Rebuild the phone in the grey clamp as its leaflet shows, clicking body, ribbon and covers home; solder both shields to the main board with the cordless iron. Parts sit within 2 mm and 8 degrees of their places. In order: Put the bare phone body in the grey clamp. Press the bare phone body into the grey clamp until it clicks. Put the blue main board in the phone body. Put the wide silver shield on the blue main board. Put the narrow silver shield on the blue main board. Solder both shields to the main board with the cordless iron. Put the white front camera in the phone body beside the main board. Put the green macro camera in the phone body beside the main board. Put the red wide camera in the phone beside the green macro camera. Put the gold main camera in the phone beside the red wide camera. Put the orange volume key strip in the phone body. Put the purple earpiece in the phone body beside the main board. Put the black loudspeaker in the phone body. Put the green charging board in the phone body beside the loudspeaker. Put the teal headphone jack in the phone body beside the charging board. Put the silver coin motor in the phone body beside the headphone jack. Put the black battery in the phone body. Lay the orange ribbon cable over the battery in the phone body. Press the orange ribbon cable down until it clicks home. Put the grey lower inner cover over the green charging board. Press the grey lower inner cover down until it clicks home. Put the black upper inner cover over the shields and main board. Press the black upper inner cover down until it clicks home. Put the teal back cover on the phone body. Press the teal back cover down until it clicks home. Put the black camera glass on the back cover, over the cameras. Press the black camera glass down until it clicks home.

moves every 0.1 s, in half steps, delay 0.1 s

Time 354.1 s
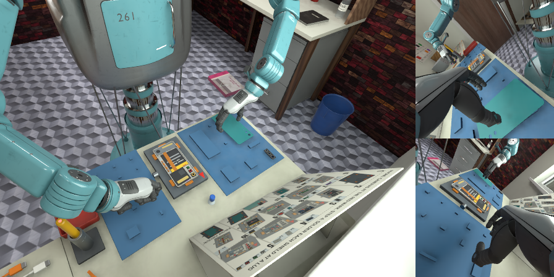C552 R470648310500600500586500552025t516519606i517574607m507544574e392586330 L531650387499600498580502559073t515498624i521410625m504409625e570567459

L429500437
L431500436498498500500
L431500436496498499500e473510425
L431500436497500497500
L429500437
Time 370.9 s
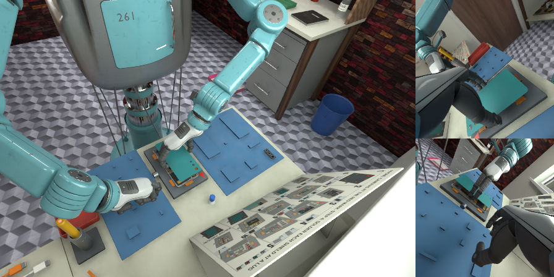C552 R470648310500600500586500552025t516519606i517574607m507544574e392586330 L489651349500600498580501561075t515500624i521411625m504409625e549575417

L495516495
L500510500
hold
hold
hold
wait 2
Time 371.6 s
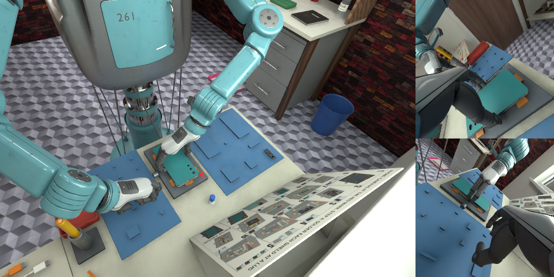C552 R470648310500600500586500552025t516519606i517574607m507544574e392586330 L488654348500600497579502561075t515500624i521411625m504409625e546577416

hold
L500502498
L499506498
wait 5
Lt500499500i500501500
Lt499500500i500500501
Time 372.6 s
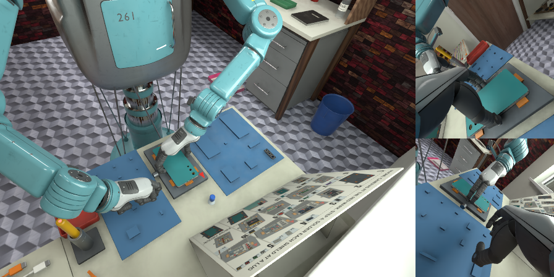C552 R470648310500600500586500552025t516519606i517574607m507544574e392586330 L488654348500600497579502561075t515500624i521411625m504409625e546578415

Lt500501500i500499500m500499500
Lt500502500i500498500m500498500
Lt500503500i500497499m500497500
Lt500503500i500496500m500496500
Lt500501500i500496500
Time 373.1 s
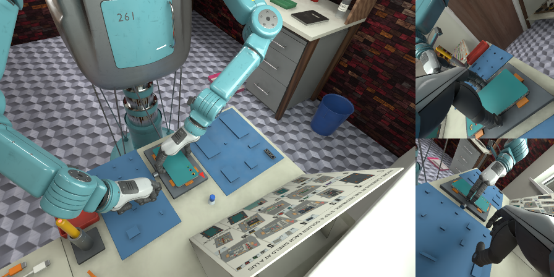C552 R470648310500600500586500552025t516519606i517574607m507544574e392586330 L488654348500600497579502561080t515503624i521408625m504407625e546578415

Lt500499500
L500494500
L500484500t500498500
L500484500t500493500i500506500m500506500
L500492500t500487500i500512500m500512500
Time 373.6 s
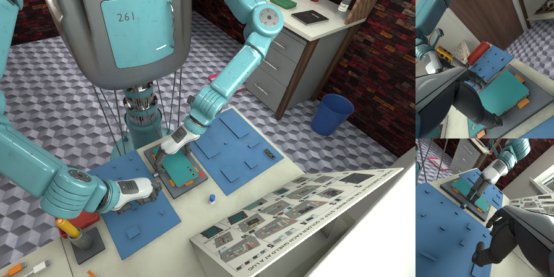C552 R470648310500600500586500552025t516519606i517574607m507544574e392586330 L488652348500600497579502561082t515502624i521405625m504405625e546577415

Lt500486500i500512500m500512500
Lt500497500i500501500m500501500
Lt500494500i500503500m500501500
Lt500499500i500503500m500502500
Lt500495500i500505500m500505500
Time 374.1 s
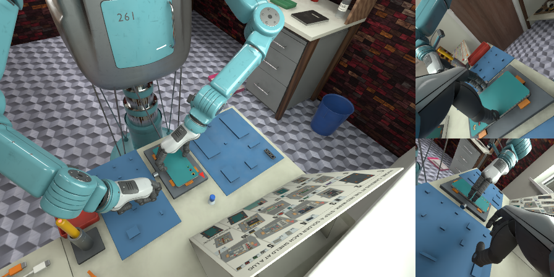C552 R470648310500600500586500552025t516519606i517574607m507544574e392586330 L488652348500600497579502561060t515489624i521415625m504414625e547576415

Li500504500m500505500
Li500502500m500500501
Lt500495500i500504500m500501500
Lt500499500i500501500
Lt500496500i500503500m500503500
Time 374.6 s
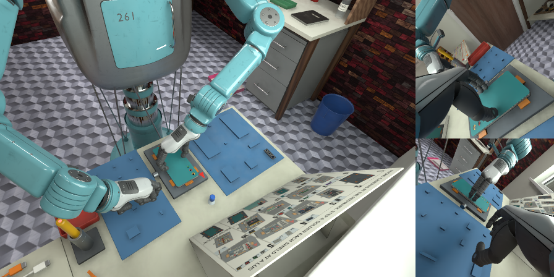C552 R470648310500600500586500552025t516519606i517574607m507544574e392586330 L488652348500600497579502561050t515484624i521421625m504419625e547576415

Lt500502500i500499500m500502500
Lm500501500
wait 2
L500504500
L500508500
L500510500
L500508500
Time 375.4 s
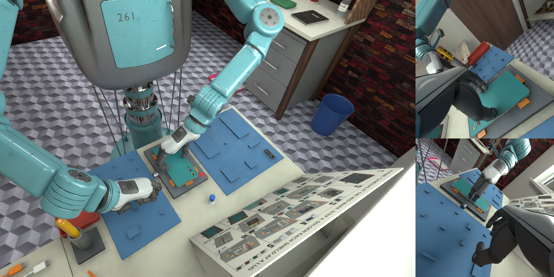C552 R470648310500600500586500552025t516519606i517574607m507544574e392586330 L488653348500600497579502561050t515486624i521421625m504421625e546577415

hold
hold
Lt500499501
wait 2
L501494502
L503480505
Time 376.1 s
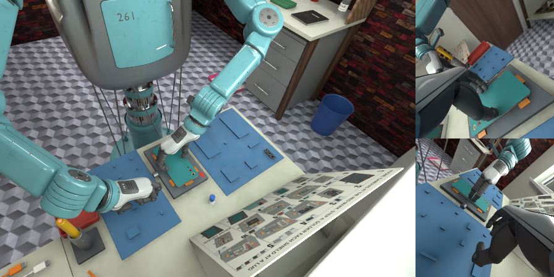C552 R470648310500600500586500552025t516519606i517574607m507544574e392586330 L488653348500600498579501561051t516486625i521421625m504421625e546577415

L512470511
L522470518
L522480518
L518490512
L509496506
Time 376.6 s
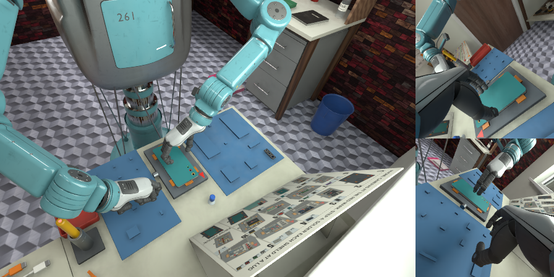C552 R470648310500600500586500552025t516519606i517574607m507544574e392586330 L492647351500600497579502561050t515485625i521421625m504421625e551573419

hold
hold
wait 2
Lt500501500i500499501m500501500
Lt500507500i499492501m500510497
Lt500514501i497487501m501528479
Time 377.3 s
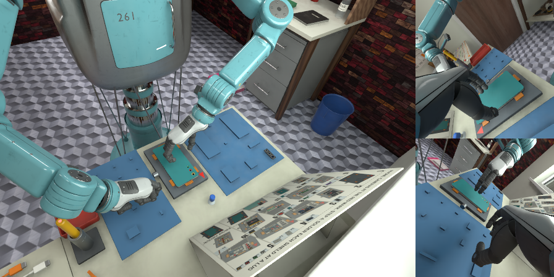C552 R470648310500600500586500552025t516519606i517574607m507544574e392586330 L493646352500600497579502561050t515486625i521420626m504421625e552573420

Lt500523499i495479499m502534459
Lt500516499i495481497m501523460
Lt500511498i497488497m501509473
Lt500506498m501501488
L502500500m501501493
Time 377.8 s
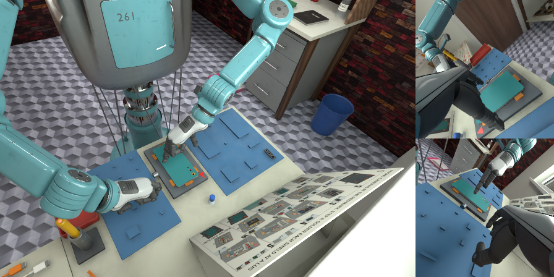C552 R470648310500600500586500552025t516519606i517574607m507544574e392586330 L493646352500600497579502561067t515508624i515396624m506456580e552573420

Lt500503499
L506500501t500492501i500506502e504492501
L518502502t500485501i500511501
L534504506t500485498i500512501
L547506509t500488493i500511497
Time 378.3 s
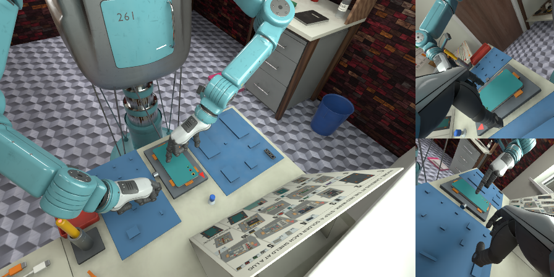C552 R470648310500600500586500552025t516519606i517574607m507544574e392586330 L495646352500600497579502561056t515501624i515403626m507457575e553572420

L561506513t500488486i500511490
L570506515t501489485i501514483
L579508515t501489488i501511485
L581508515502502499500t501488494i501510491
L580508517i501510498
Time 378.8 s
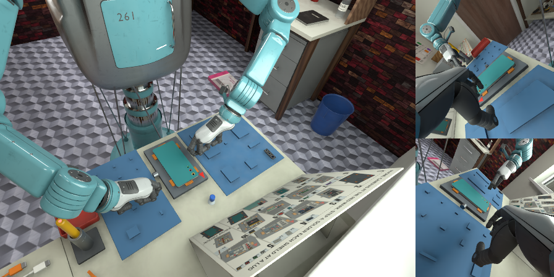C552 R470648310500600500586500552025t516519606i517574607m507544574e392586330 L513648356500600497580502561028t516482607i516423608m507457575e559572429

L580508517t501490500i501511500e514500528
L583508516t500501500i500500499m500500499e512498526
L581508515502500500500t500505500i500501500m500499500e509502521
L581510515t500501500i500503500e506506518
L581508515t500498500i500504501e503504513
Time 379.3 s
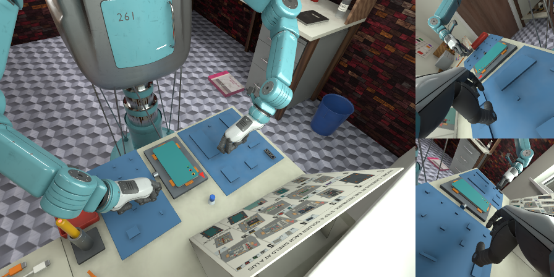C552 R470649310500600500586500552025t516519606i517574607m507544574e392586330 L535650360500600499580501560019t517478607i517431607m507456574e562573436

L581506515t500496500i500504500e502502509
L578508517500502498500t500495500
L572510515t501496500i500501500
L565506512t500499499i500502499m500500499
L555504509502500500500i500501500m500501500
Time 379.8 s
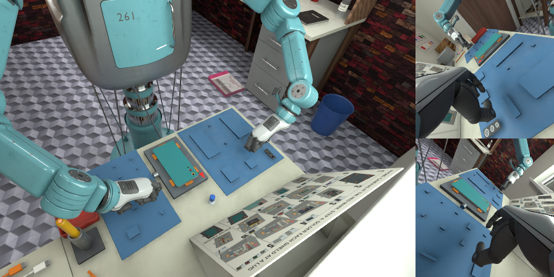C552 R470648310500600500586500552025t516519606i517574607m507544574e392586330 L556652364500600499581501559011t517472607i517435608m507456574e563574439

L543504508i500501499
L534504506t500498499i500502499m500500498
L525504506t500500501i500500499m499500500
L516502504t500498500i500502500m500500499
Lt501499501i500498501m500500501
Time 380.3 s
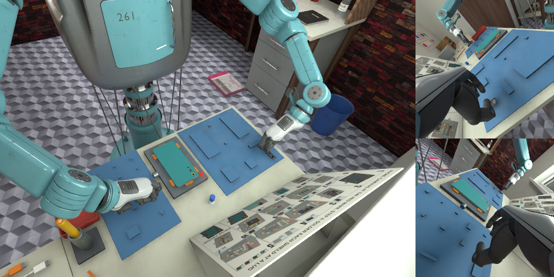C552 R470648310500600500586500552025t516519606i517574607m507544574e392586330 L566653366500600500581500559010t517471606i518437607m506457573e561575436

L502500499
hold
hold
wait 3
L500514500
L500526500
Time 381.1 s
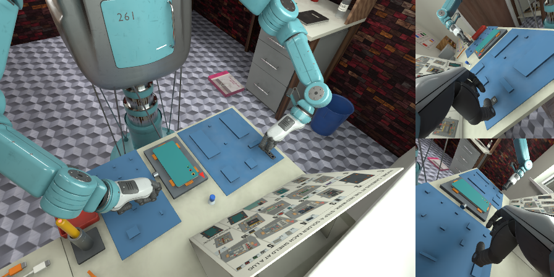C552 R470648310500600500586500552025t516519606i517574607m507544574e392586330 L566653366500600500581500559010t518470607i518435608m506457574e561575435

L498532500
L498528500
L498522500
L500516500
hold
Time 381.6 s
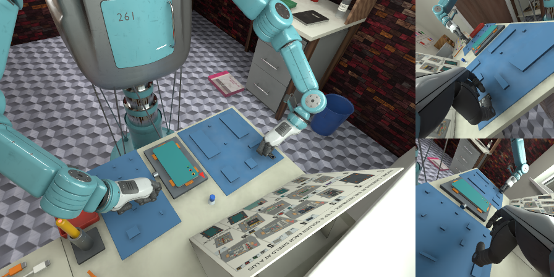C552 R470648310500600500586500552025t516519606i517574607m507544574e392586330 L566660366500600500581500559010t518470607i518435608m506457574e556579431

L500502500
hold
hold
Lt500497500i500503500
Lt500495500i500505500
hold
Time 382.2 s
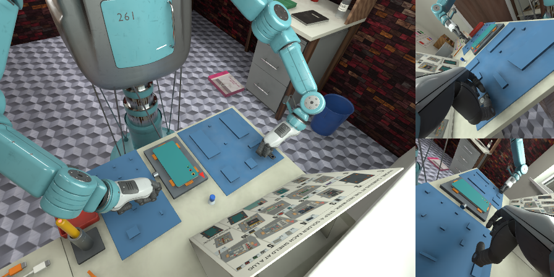C552 R470648310500600500586500552025t516519606i517574607m507544574e392586330 L566661366500600500581500559008t518469607i518436608m506457574e556580431

Li501505500
Lt500502500i500501500
Lt500501499i500502499m500500499
Lm500500497
L500502500t500499499i501503499
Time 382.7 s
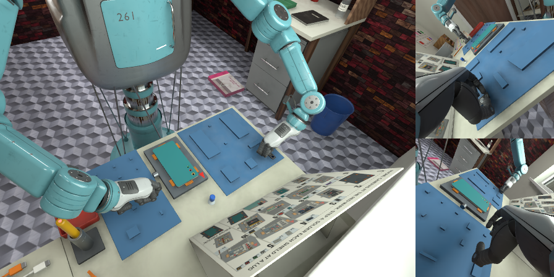C552 R470648310500600500586500552025t516519606i517574607m507544574e392586330 L566661366500600500581500559005t518468606i518440608m506457573e556580431

L500500500t500498499m500500497
L500496500m500500497
L500490500i500502499
L500484500
L500482500
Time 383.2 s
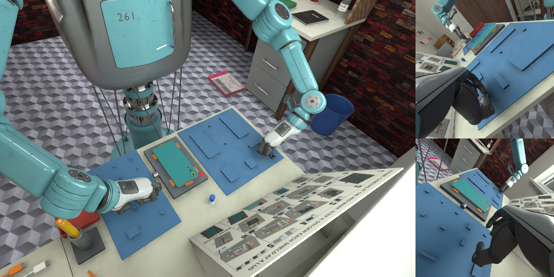C552 R470648310500600500586500552025t516519606i517574607m507544574e392586330 L566660366500600500581500559004t518467606i518440608m507456569e556579431

L500482500
L500484500
L500490500
hold
hold
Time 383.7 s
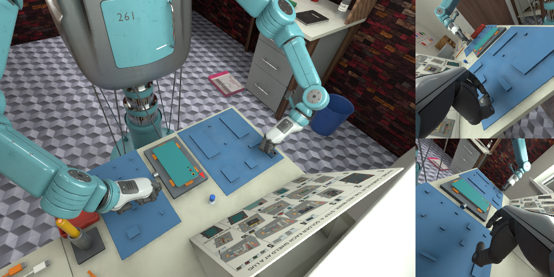C552 R470648310500600500586500552025t516519606i517574607m507544574e392586330 L566656366500600500581500559004t518467606i518440608m507456569e559577434

L494488499e511486507
L487476495
L466478488
L443490480
L424498473
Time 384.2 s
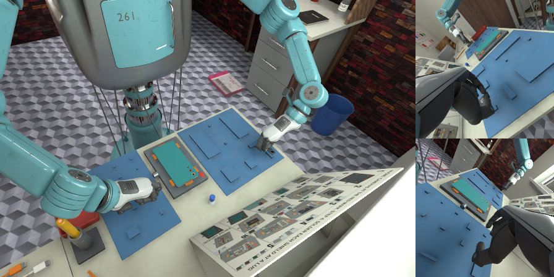C552 R470648310500600500586500552025t516519606i517574607m507544574e392586330 L561652364500600500581500559004t518467606i518440608m507456569e561575436

L414500471
L409500470
L409498468500502500500e490496475
L411500470e487496468
L411500470e483500467
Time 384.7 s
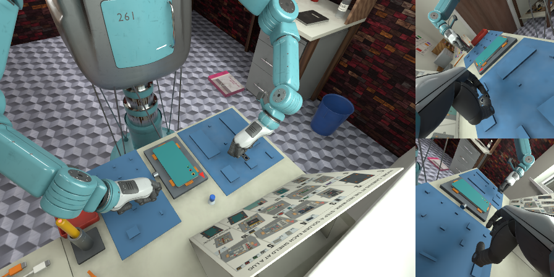C552 R470648310500600500586500552025t516519606i517574607m507544574e392586330 L538652356500600500581499558004t518467606i518440608m507456569e560575433

L409500470e478502464
L411500468e474502461
L411500468500502502500e471502458
L414500471
L424500473
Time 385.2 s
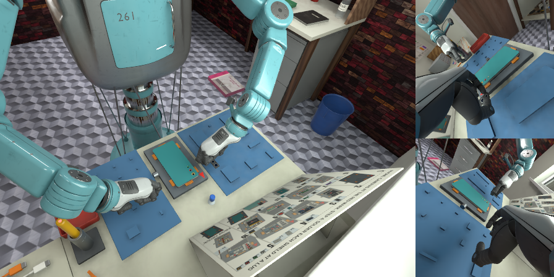C552 R470648310500600500586500552025t516519606i517574607m507544574e392586330 L513652348500600500582500558004t518467606i518440608m507456569e554575423

L433500478
L448508483
L466516488
L481518493
L494516499
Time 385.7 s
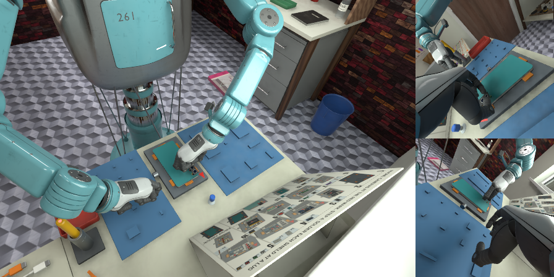C552 R470648310500600500586500552025t516519606i517574607m507544574e392586330 L500655343500600500582500558004t518467606i518440608m507456569e546577415

L500510500
hold
L500500500
hold
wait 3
L500504500500500498500
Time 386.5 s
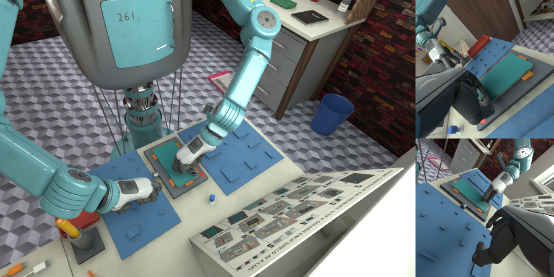C552 R470648310500600500586500552025t516519606i517574607m507544574e392586330 L499656343500600500582500558004t518467606i518440608m507456569e544578415

L500506502
hold
hold
hold
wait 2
Lt500499500i500502499
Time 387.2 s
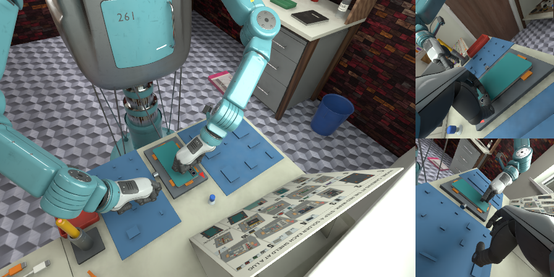C552 R470648310500600500586500552025t516519606i517574607m507544574e392586330 L499657343500600500582499558004t518467606i518440608m507456569e544578415

Lt501500500i500501500
Lt500501500i500499500
Lt500502500i500498500
Lt500503501i500497500
Lt500502500
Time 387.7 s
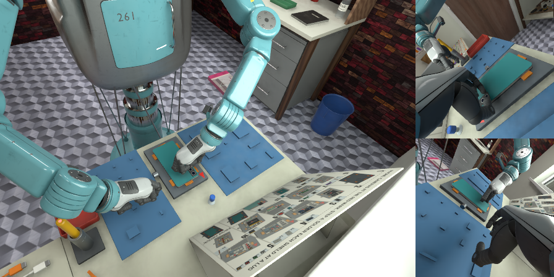C552 R470648310500600500586500552025t516519606i517574607m507544574e392586330 L499657343500600500582499558006t518469606i518439608m507456569e544578415

Li500498500m500500501
Lm500500503
L500498500t499499500m500500504
L500496500m500500504
L505494495t499495500i500505500m500500503
L509496490t500495500
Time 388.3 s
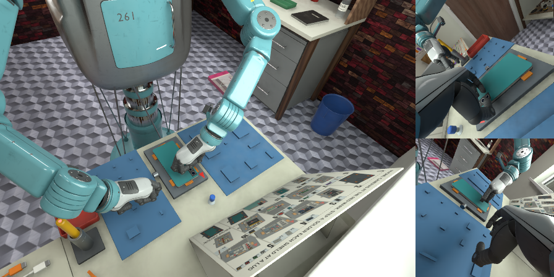C552 R470648310500600500586500552025t516519606i517574607m507544574e392586330 L499657343500600500582499558008t518470606i518437608m507457572e544578415

L510498486i500505500
L509500488i500504500
L506500491t500499500
Lt500499500
hold
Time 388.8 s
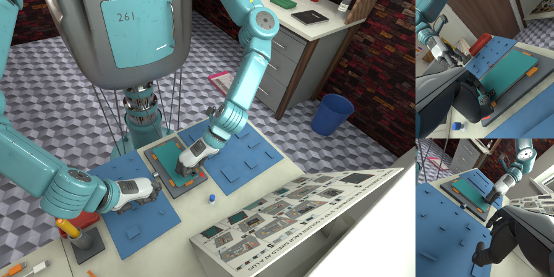C552 R470648310500600500586500552025t516519606i517574607m507544574e392586330 L501656341500600500582499558000t518464606i518443608m507457574e543578413

Lt500500499i500502499m500500499
Lt500499500i500500499m499500500
Lt500500499i500501499
Lt500499499i500501499m500500498
Lm500500497
hold
Li500501500m500500497
Lt500499501i500498501m500500502
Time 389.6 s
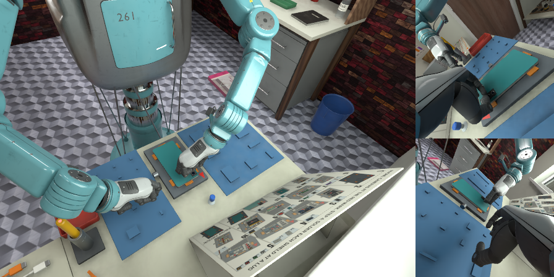C552 R470648310500600500586500552025t516519606i517574607m507544574e392586330 L501656341500600500582499558000t518463605i519446607m506457570e543579413

L500502498
L500506498m500500502
L500508500m500500502
L502508500
L502508500
hold
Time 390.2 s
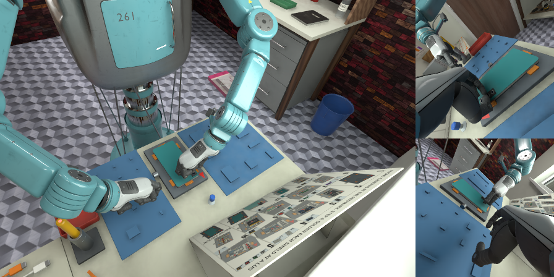C552 R470648310500600500586500552025t516519606i517574607m507544574e392586330 L501657340500600500582500558000t518462606i519444607m506457574e542579413

Lt500501501i499500501
hold
hold
L504488501t500508501i498493501
L514470503t499515501i497485501e522476503
L542460506t499517500i497482500e534470512
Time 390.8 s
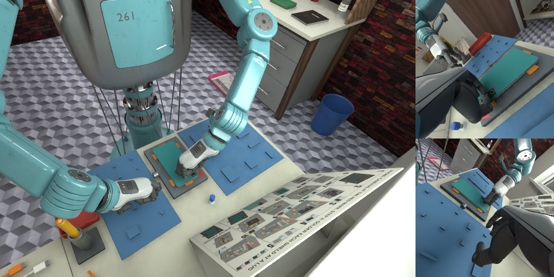C552 R470648310500600500586500552025t516519606i517574607m507544574e392586330 L502656340500600500582499558000t518463607i518443608m506457574e543579413

L572462509i499487499e539476524
L590466510i499494499e539484528
L592470510e533486526
L580476509e523488522
L566480508e515490514
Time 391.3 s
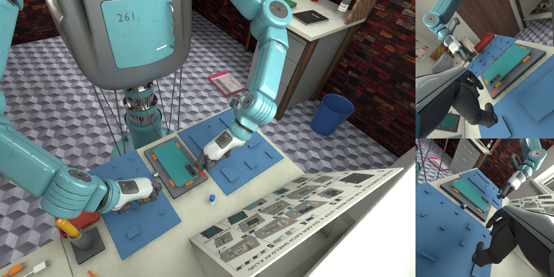C552 R470648310500600500586500552025t516519606i517574607m507544574e392586330 L520647343500600500582500558024t517480607i516425607m506457574e552573419

L548486505e510492509
L532490504
L516496502
hold
L500500500
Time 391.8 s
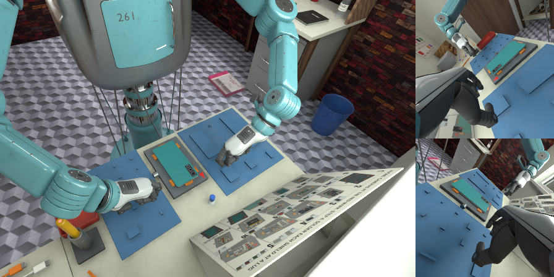C552 R470648310500600500586500552025t516519606i517574607m507544574e392586330 L532643344500600500582500558025t517480607i516425607m506457574e555571422

hold
hold
hold
hold
hold
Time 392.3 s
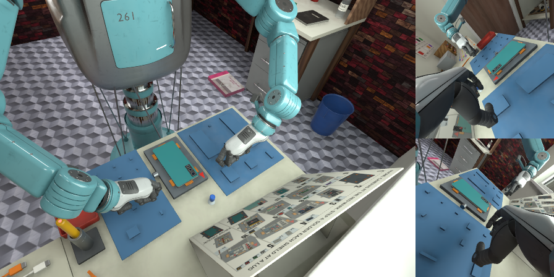C552 R470648310500600500586500552025t516519606i517574607m507544574e392586330 L532643344500600500582499558025t517480607i516425607m506457574e555571422

hold
hold
hold
hold
hold
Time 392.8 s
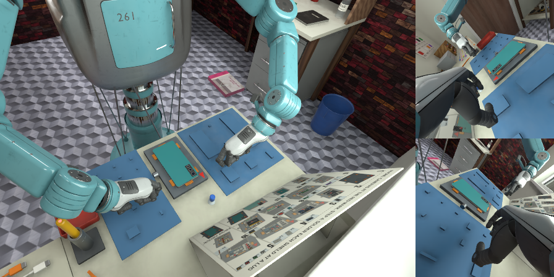C552 R470648310500600500586500552025t516519606i517574607m507544574e392586330 L532643344500600500582499558025t517480607i516425607m506457574e555571422

done
